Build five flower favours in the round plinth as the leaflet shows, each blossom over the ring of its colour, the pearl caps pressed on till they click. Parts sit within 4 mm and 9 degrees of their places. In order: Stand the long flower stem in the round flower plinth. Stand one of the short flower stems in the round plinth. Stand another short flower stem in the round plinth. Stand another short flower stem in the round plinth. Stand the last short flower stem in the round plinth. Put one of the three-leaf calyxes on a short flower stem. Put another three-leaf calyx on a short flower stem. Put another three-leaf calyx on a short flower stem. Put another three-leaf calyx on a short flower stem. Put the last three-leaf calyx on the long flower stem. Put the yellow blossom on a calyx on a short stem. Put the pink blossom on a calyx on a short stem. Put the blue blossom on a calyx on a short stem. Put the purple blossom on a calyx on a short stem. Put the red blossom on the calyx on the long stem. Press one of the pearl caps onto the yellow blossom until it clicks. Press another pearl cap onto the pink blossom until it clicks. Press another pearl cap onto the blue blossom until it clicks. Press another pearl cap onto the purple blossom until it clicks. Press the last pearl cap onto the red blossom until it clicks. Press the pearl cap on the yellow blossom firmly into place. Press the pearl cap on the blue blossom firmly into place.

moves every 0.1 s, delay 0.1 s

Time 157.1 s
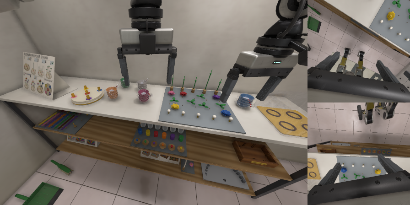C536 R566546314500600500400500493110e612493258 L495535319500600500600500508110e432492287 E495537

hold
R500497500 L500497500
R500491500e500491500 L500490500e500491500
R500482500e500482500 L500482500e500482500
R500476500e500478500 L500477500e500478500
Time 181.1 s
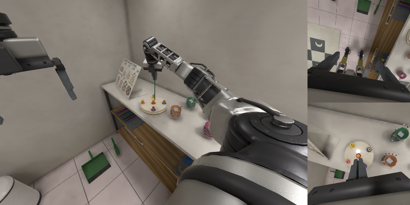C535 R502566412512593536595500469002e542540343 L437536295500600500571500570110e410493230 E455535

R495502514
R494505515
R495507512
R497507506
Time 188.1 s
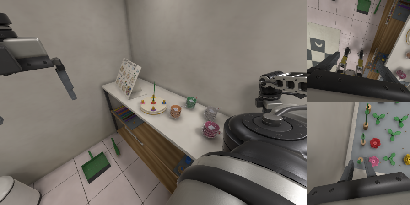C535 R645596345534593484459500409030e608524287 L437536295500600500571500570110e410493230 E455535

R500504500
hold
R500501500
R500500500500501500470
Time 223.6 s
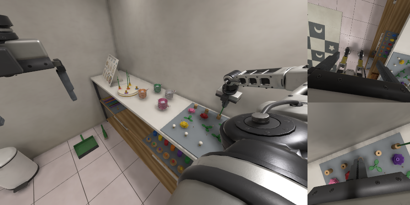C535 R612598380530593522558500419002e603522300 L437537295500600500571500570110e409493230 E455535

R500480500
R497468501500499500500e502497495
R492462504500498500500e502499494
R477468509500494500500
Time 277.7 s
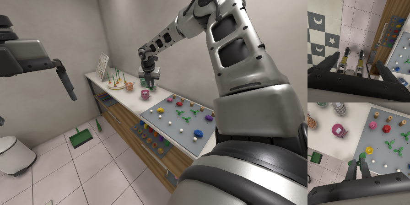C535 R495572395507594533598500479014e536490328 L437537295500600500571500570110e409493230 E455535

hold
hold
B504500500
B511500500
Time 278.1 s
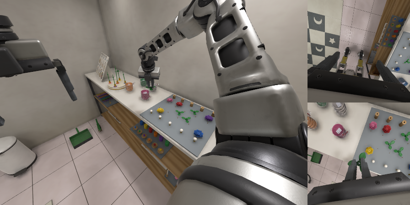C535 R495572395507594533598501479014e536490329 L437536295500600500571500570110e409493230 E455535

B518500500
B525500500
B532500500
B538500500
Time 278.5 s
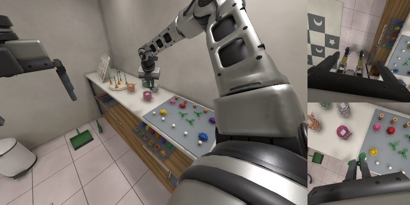C535 R495572395507594533598501479014e536490329 L437536295500600500571500570110e409493230 E455535

B544500501
R499501500 B550500501
B555500500
B559500500
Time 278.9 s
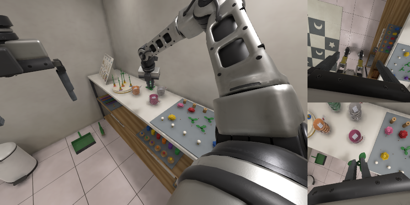C535 R495572395507594533598500479014e536490329 L437537295500600500571500570110e409493230 E455535

B563500500
B566500501
B568500501
B569500500
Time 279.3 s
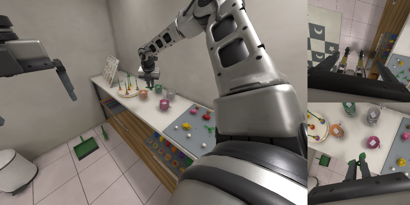C535 R495572395507594533598500479014e536490328 L437537295500600500571500570110e409493230 E455535

B570500500
B571500501
B570500501
B568500500
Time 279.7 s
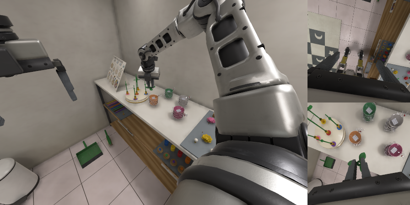C535 R495572395507594533598500479014e536490328 L437537295500600500571500570110e410493229 E455535

B566500500
B564500500
B560500501
B555500501
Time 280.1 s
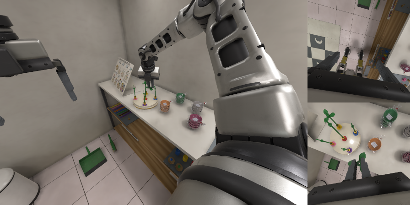C535 R495572395507594533598500479014e536490328 L437537295500600500571500570110e410493229 E455535

B550500500
B545500500
B539500500
B532500500
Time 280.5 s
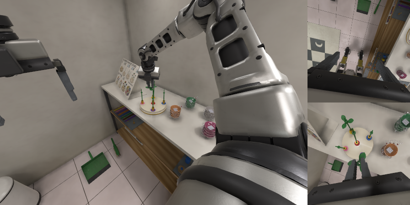C535 R495572395507594533598500479014e536490328 L437537295500600500571500570110e410493229 E455535

B526500500
B519500500
B512500500
hold
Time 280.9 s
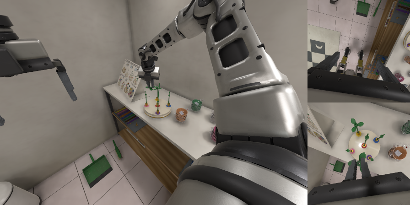C535 R495572395507594533598500479014e536490328 L437537295500600500571500570110e410493229 E455535

hold
hold
hold
hold
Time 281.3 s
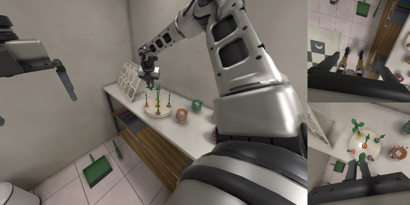C535 R495572395507594533598500479014e536490328 L437537295500600500571500570110e409493230 E455535

hold
hold
R501501501500502500500
R502501501500505500500e500503502
R503503502500508500500e501506504
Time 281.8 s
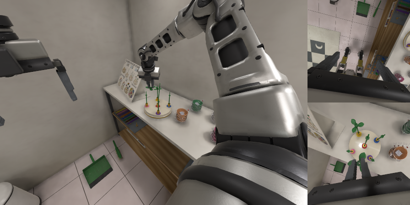C535 R496572395508594533597500475014e536490329 L437537295500600500571500570110e409493230 E455535

R504505503501510500500e501508506
R504508502501508499500e500508506
R503511501500505499500e500508506
R501511501500503500500e501508505
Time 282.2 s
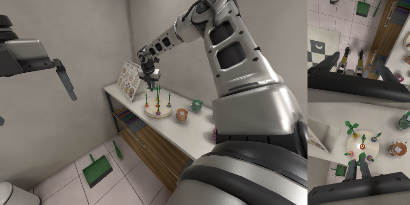C535 R497576396513594532593500464014e536494331 L437537295500600500571500570110e409493230 E455535

R500510500e502507504
R499507500e503506504
R500505500e504505503
R501504500e504505503
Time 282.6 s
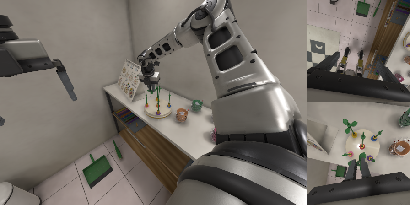C535 R497579396513594532593500463014e537497333 L437537295500600500571500570110e409493230 E455535

Re504504502
hold
hold
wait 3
R494500506e497507504
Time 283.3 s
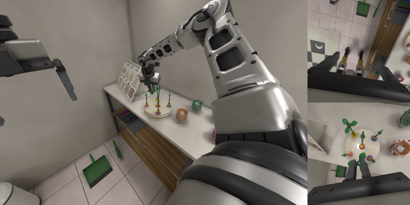C535 R497580396513594532593500463014e538498334 L437536295500600500571500570110e409493230 E455535

R489500513e493514508
R487501518
R486501520
R485501519
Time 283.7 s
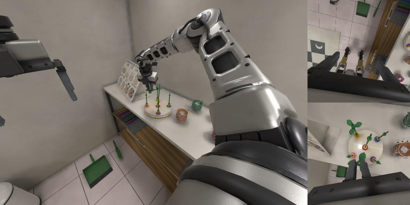C535 R493580402513594532593500463014e532504337 L437537295500600500571500570110e409493229 E455535

R486502517
R489505513
R493507509
R496506505
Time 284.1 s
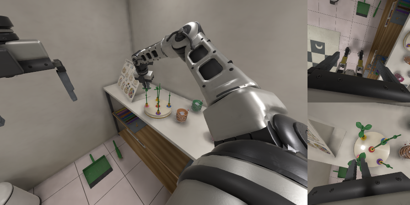C535 R487582409513594531593500463014e524510338 L437537295500600500571500570110e409493230 E455535

R499505502
R500505500
R500505500
R500505500
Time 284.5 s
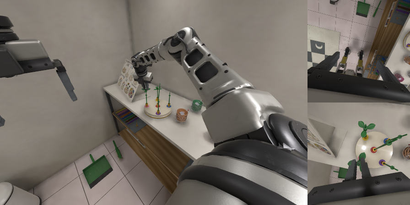C535 R487584409513594532593500463014e524512339 L437537295500600500571500570110e409493230 E455535

R500505500
R501509500
R501513500
R500514500
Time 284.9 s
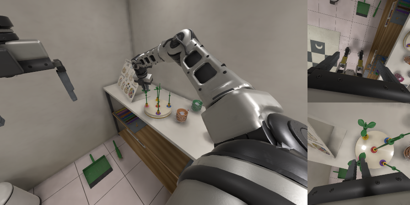C535 R487587410513594532593500463014e523513339 L437537295500600500571500570110e409493230 E455535

R501513499e497503500
R501507499e499500499
Re501499499
hold
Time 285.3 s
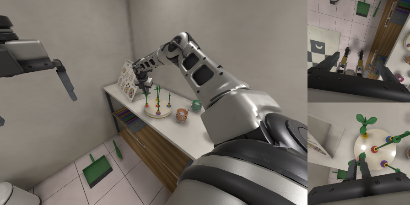C535 R487592409513594532593500463014e522514339 L437537295500600500571500570110e409493230 E455535

R500500500
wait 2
R500501500 L500501500
R500502500 L500502500
R500502500 L500502500
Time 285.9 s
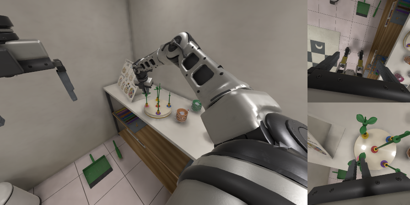C535 R487592409513594532593500463014e522514339 L437537295500600500571500570110e409493230 E455535

hold
hold
R500500500500500500516
hold
hold
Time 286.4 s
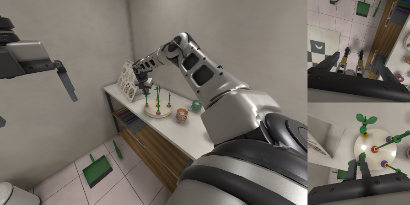C535 R487592409513594532593500463030e522514339 L437537295500600500571500570110e409493230 E455535

hold
hold
R500493500
R500483500
R506472497500499500500e516487498
